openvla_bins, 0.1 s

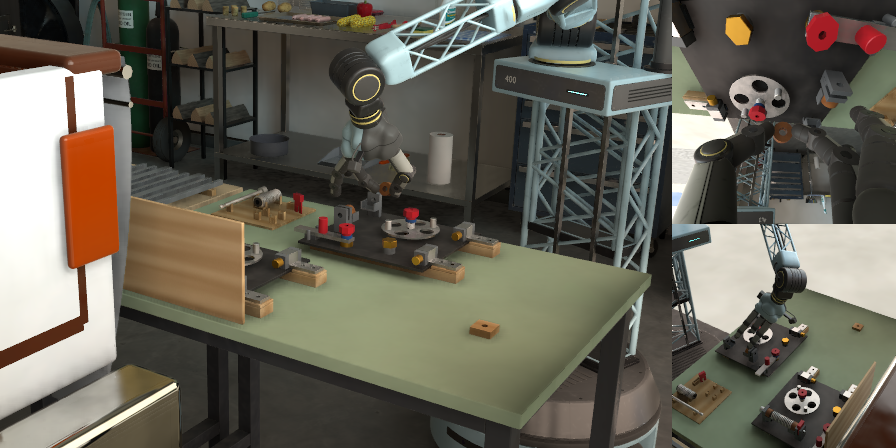R 95 -77 1962, 21 68 70, -89 -17 43, 22, tips 0 -25 175, 30 95 176, 0 20 178, -30 95 176. Base. Camera 674, 2 -95 -32

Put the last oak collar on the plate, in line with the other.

123 126 144 137 132 125 13 128 128 128 128 128 128 128 128 128 128 128 128 128 128 128
